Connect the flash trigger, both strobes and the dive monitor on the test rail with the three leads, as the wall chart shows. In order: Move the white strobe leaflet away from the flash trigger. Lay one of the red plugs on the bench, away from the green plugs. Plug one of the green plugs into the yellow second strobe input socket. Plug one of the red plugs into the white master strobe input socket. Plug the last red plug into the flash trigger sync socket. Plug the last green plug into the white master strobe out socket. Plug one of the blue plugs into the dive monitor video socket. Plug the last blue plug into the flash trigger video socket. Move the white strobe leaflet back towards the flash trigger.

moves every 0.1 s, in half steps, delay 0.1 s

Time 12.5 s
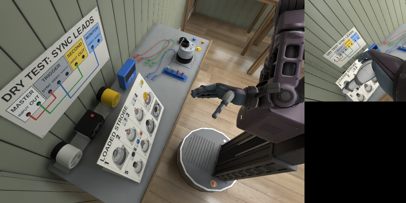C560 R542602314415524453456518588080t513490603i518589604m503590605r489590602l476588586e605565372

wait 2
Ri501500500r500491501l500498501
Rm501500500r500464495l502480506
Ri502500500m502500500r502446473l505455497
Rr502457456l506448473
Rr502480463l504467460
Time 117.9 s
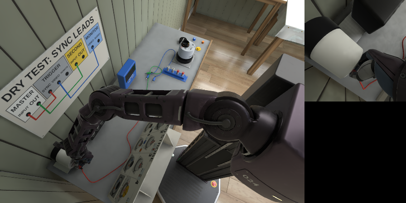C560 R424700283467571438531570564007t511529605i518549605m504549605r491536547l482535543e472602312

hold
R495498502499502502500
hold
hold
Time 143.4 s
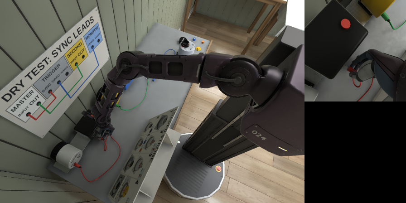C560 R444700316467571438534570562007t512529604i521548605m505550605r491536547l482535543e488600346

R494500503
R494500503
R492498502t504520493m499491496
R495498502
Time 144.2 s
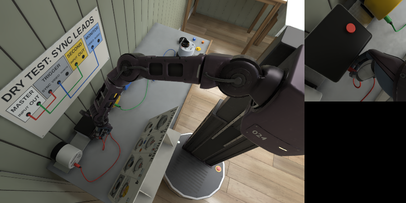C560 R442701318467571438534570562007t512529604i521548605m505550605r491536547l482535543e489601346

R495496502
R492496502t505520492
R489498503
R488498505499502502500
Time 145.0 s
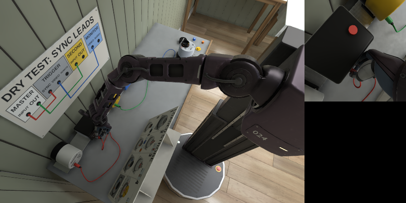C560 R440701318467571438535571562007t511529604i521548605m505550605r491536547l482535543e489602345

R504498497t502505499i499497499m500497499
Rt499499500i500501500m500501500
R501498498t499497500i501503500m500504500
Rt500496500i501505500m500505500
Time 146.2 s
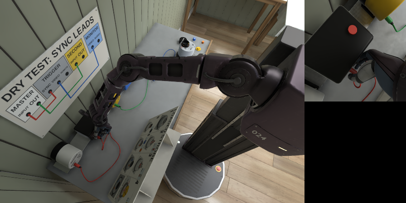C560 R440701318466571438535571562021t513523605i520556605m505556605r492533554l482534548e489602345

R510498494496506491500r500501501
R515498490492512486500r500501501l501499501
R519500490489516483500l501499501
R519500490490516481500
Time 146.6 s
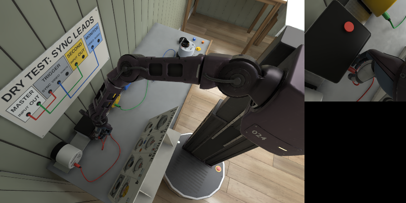C560 R442700317468571437543570556021t513523605i520556605m505556605r492533555l482533549e489602345

R518498487490516481500
R518498487492516482500
R513498493495510488500
hold
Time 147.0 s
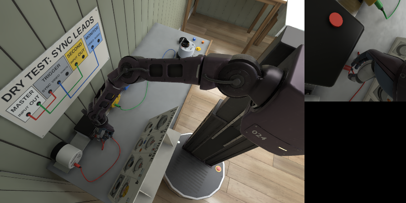C560 R446701315470571436559567546021t513523605i520556605m505556605r492534555l482533550e489604345

hold
Rt500506500i500495500m500496500
hold
Rt500506500i499495500m500495500
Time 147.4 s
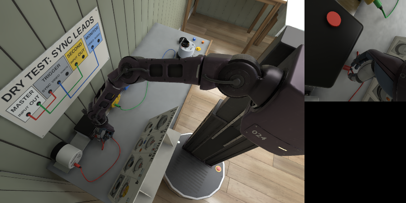C560 R446701315470571436559566546016t513525605i520554605m505554605r492534555l482533550e489604345

Rt500505500i499495500m500495500
Rt500505500i500495500m500495500
Rt500506500i500495500m500495500
Rt500506500i500496500m500495500
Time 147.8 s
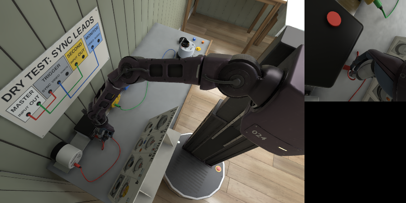C560 R446700315470571436559566546004t513531605i520548606m505548605r492534555l482533550e489604345

Rt500507499i500500499m500495500
Rt500509499m500495500
Rt500509499m500495500
Rt500504499m500494500
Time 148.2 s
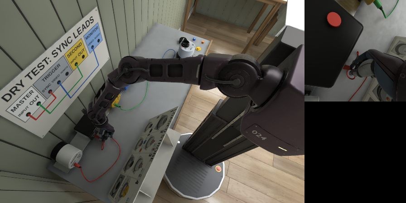C560 R446700315470571436559566546001t513533606i521549605m505544606r492534555l482533550e489604345

R504500497t500510497i499497499m500497498
Rt501518495i499494499m500495496r500500499l500500499
Rt501520494m500495496r500500497l500500498
Rt501520494i498494498m499493496
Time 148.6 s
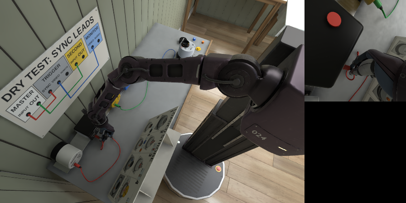C560 R446700315470571436559566546000t513534606i521549606m506543606r492534555l482533549e489604345

Rt501522492i498492497m499492495l501500498
Rt502524491i498491497m499491495r500500498l501501498
Rt503526490i498490496m499490494r500500498
Rt503528489i497489496m498489494r500500498l500500498
Rt503530487i497488495m497488493r500500498l500500498
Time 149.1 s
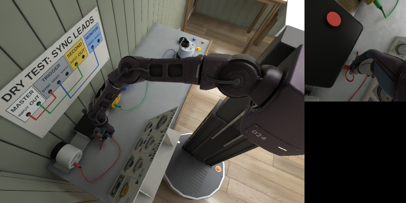C560 R446700315470571436559566546000t513535606i521549606m507543606r492534551l483534546e489604345

Rr500500498
Rr500501498l500500498
Rl500501498
Rr500501499
Rr500501499
hold
Rl500501500
R501498498r499501499
R500496496
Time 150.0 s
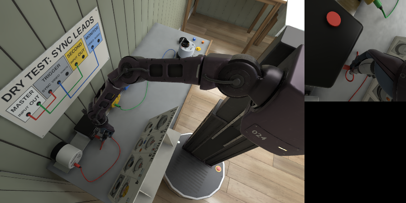C560 R446700315470571436559566546000t514535606i521549605m507543606r492535548l482535543e489604345

hold
R497496496
R496494498
R493496501
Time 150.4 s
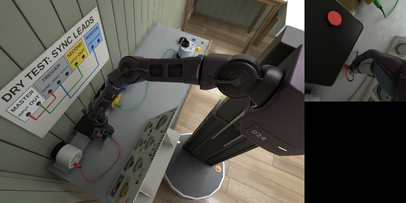C560 R446700314470571436559566546000t514535606i521549605m507543606r491536547l482535543e489604345

R488496505
R485498506
R482498508
R481498510
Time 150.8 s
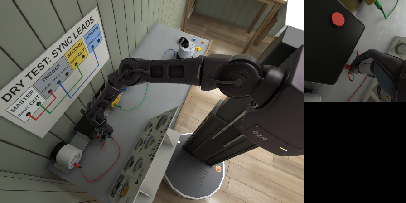C560 R445700314471571436560566546000t513535606i521550606m507543606r491536547l482535543e489605343

R478496511
R476496514
R473496515
R471496516
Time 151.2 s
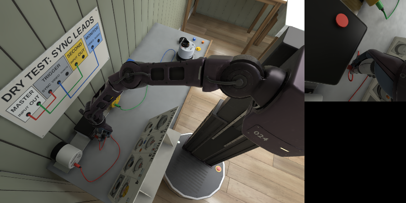C560 R444700314472571435560566546000t513536605i521551606m507544606r491536547l482535543e489607342

R470496518
hold
hold
hold
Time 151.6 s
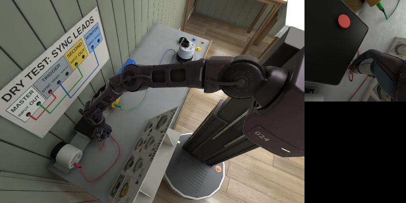C560 R444700314473571435560565546000t512536605i521551606m507544606r491536547l482535543e490608340

R480494512
R492494507
R501496503
R507496499
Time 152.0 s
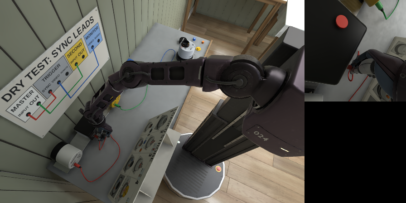C560 R444700315471571435560566545000t513536605i521551606m507544606r491536547l482535543e489606342

R502494501
R496494503
R490496506
R484496507
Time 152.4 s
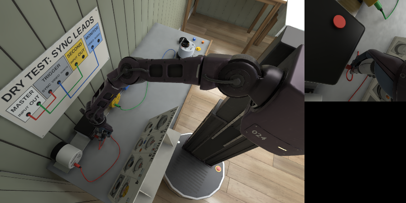C560 R444699315471571436560566546000t513536605i521550606m507544606r491536547l482535543e489604344

R481496510
R478496511
R474496513
R472496514
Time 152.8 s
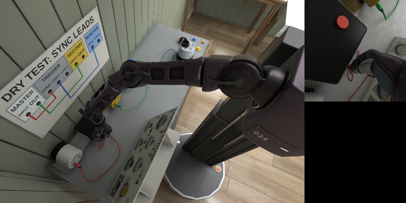C560 R443699315472571435560566546000t513536605i521551606m507544606r491536547l482535543e489607342

R473496512
R469496515
hold
hold
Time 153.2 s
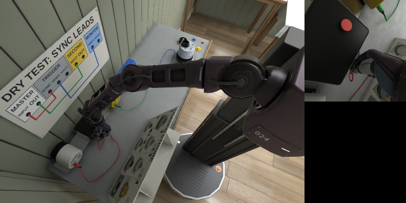C560 R442699315473571435560565546000t512537605i521552606m507544606r491536547l482535543e490608340

hold
R481496510
R490498506
R499500502
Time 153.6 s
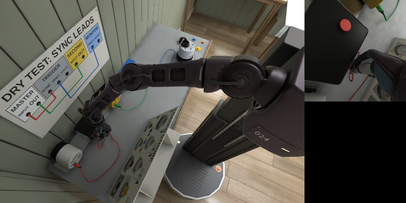C560 R443699315472571435560566546000t513537605i521551606m507544606r491536547l482535543e490608340

R506498497t503527488
R505498498t502518493i497491497m498493495r500500501l500500501
R503498499t500499498i498500499m498504498r500499503l501498503
Rt500486499i499506499m499512499r500498507l501498504
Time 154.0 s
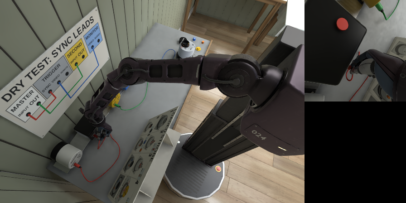C560 R443699315470571436560566545000t513536605i521551606m506544606r491536548l482535543e489605344

Rt500484499i500506500m499514500r500499504l501498506
Rt500484499i499506500m500512501
Rt500493500i500503500m500504500r500500502
Rt500499500r500499502l500500501
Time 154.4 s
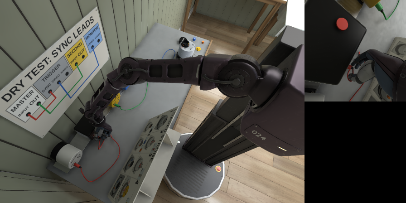C560 R443699315470571436559566546026t512520604i520558605m505558605r491534553l482533549e489604344

Ri500499500m500499500r500500502
hold
Rr500500501
hold
R504496500
R514486508
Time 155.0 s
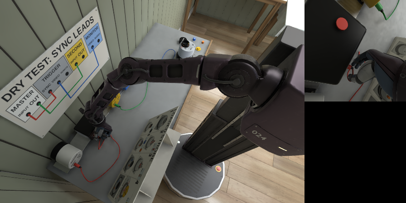C560 R443699315470571436559566546023t513521604i520557605m505558605r491534555l482533550e489604344

R527478513503498504500
R540480506506492510500
R551486494507484516500
R559492484510480519500
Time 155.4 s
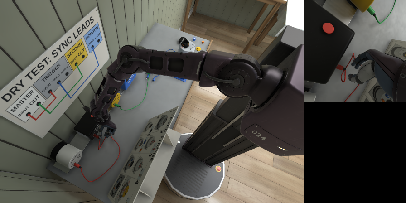C560 R451696316469571437552568551023t513521604i520557605m505558605r491534555l482533550e489595351

R562496482511478522500
R556496481510480519500
R545496484507484516500
R531498490503490511500
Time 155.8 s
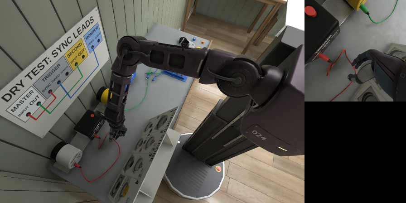C560 R461695313468571437536570561023t513521604i520557605m505558605r491534555l482533550e489591354

R519500494503494506500
R509500496
hold
hold
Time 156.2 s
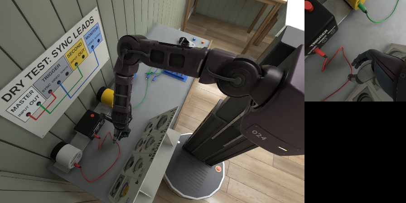C560 R465695312468571437530571564023t513521604i520557605m505558605r491534555l482533550e489591354

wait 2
R500496496504492502500
R497492494509484505500
R494490490512478507500
R492490486515472506500
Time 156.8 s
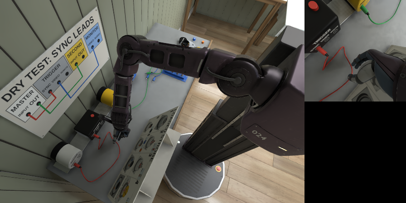C560 R464694312470572437525569568023t513521604i520557605m505558605r491534555l482533550e489591354

R491488484517468507500
R491488484518468508500
R492488486518468508500
R492488486517468507500
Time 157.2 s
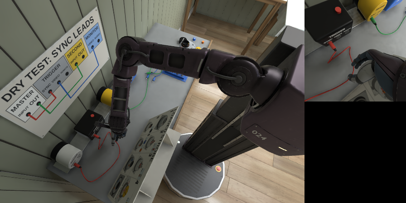C560 R462692309480578441506561579023t513521604i520557605m505558605r491534555l482533550e488591352

R492488486517468507500e493498484
R493488484518468508500
R491486484518468508500
R493488484517470507500
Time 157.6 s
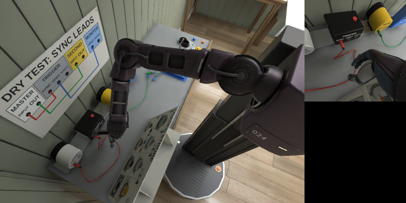C560 R460690306489585448482550585023t513521604i520557605m505558605r491534555l482533550e487591349

R493488484516470509500
R494488485516468509500
R493488484518468508500
R493488484518468508500
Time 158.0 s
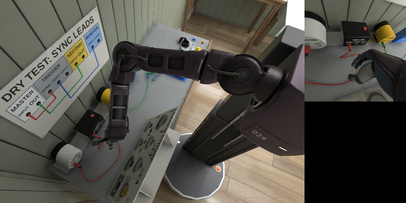C560 R459688304495590457460538584023t513521604i520557605m505558605r491534555l482533550e486592347

R493488484517468507500
R493488484517470507500
R493488484517470507500
R494490485517468507500
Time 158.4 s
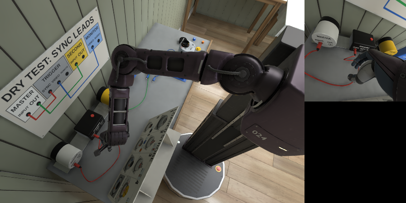C560 R457685301499595469439524576023t513521604i520557605m505558605r491534555l482533550e485593344

R494490485516468509500
R493488484516468509500
R493488484518468508500
R494488485518470508500
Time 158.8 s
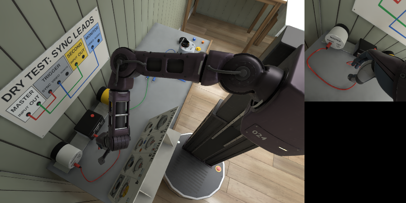C560 R455683298500598481422512561023t513521604i520557605m505558605r491534555l482533550e485593342

R496490486515474506500
R497492489511480506500
R498496495507486504500
R500496496504492502500
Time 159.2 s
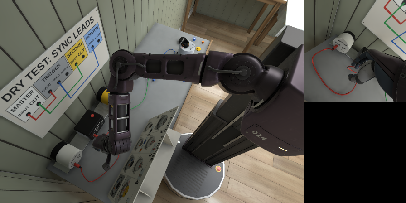C560 R454681296498600492411502545023t513521604i520557605m505558605r491534555l482533550e484594340

R502498496502496501500
hold
hold
hold
